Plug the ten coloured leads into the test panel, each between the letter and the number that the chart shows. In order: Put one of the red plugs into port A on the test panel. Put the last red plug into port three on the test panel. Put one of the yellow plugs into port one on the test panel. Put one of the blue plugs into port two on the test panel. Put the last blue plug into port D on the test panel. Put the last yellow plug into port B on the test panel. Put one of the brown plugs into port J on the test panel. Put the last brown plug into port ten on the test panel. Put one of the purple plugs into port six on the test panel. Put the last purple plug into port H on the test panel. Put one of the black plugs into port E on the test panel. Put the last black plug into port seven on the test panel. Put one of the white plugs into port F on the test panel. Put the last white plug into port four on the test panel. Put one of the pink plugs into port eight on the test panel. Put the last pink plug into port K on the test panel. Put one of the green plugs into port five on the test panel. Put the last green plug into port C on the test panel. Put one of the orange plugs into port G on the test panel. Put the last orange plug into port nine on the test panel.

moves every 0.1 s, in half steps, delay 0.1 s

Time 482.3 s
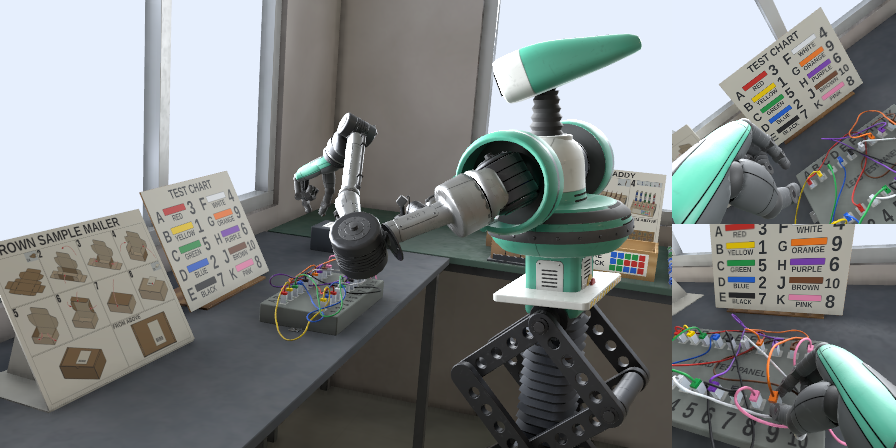C512 R526639764476577440409503540001t515535625i516558626m507544565r490542558l479542552e633564802 L496591713504599514588503453009t515470624i516436625m506457574r490460566l478461560e517588621

R503510504t501516495i503483494m500501498
R504510502500500498500t501518494i503482493r500500499
Ri503481493
hold
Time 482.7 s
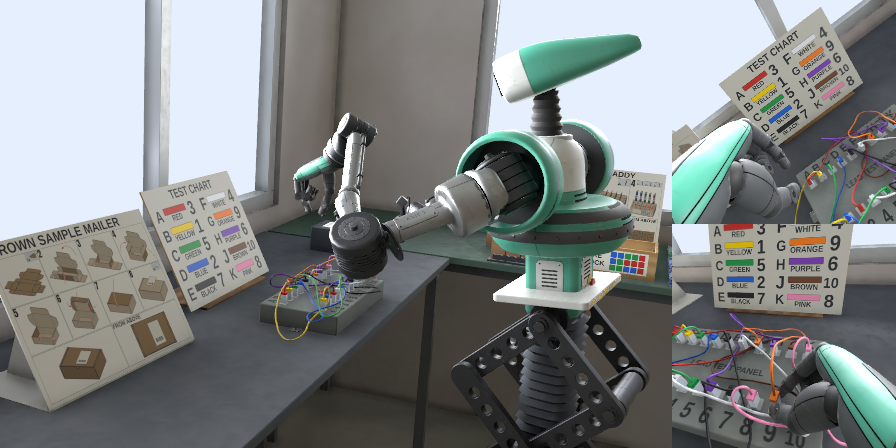C512 R526640765476577440409503540001t516535625i516557626m507545563r490543557l478542551e633564802 L496591713504599514588503453009t515470624i516436625m506457574r490460566l478461560e517588621

R502508500
Rt501522492i504478491
Rt503531487i506469485m500500501
Rt503534484i507466482
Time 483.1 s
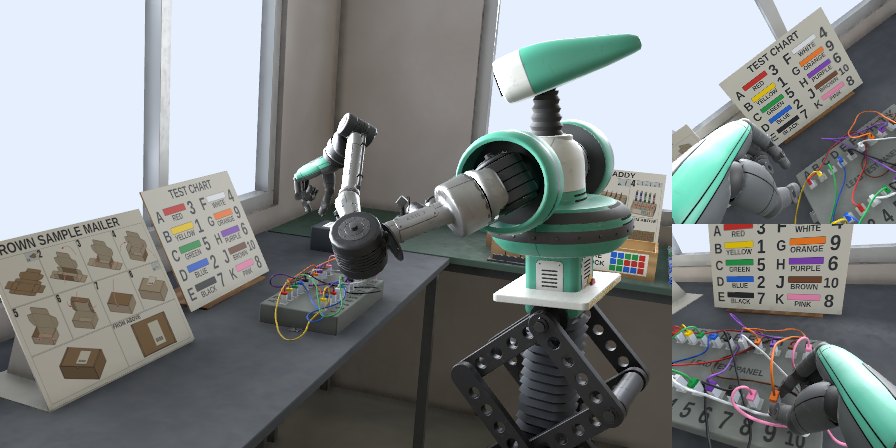C512 R526640765476577440409503540001t516535625i516557627m507545563r490543556l478542551e633564802 L496591713504599514588503453009t515470624i516436625m506457574r490460566l478461560e517588621

R504512499m499500500
R504516499m500500499
R504518499
R504522499
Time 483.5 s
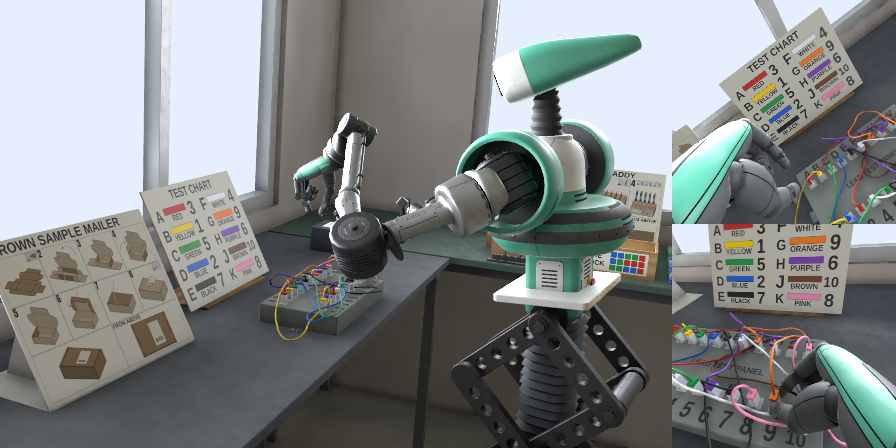C512 R526640765476576440409503541000t516536625i516557627m506545563r490543556l478542551e633564802 L496591713504599514588503453009t515470624i516436625m506457574r490460566l478461560e517588621

R504526499
R504528500
R502524500
R504528499
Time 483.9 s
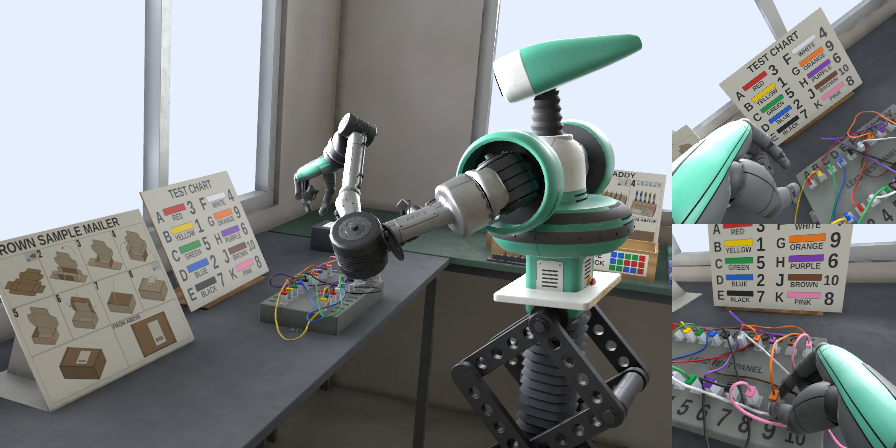C512 R526642765475576440409502541000t516536625i516557626m507545563r490543556l478542551e633565802 L496590713504599514588503453009t515470624i516436625m506457574r490460566l478461560e517588621

hold
hold
hold
hold
R502510500t502530487i506470485m500500501 L483500492500510500500
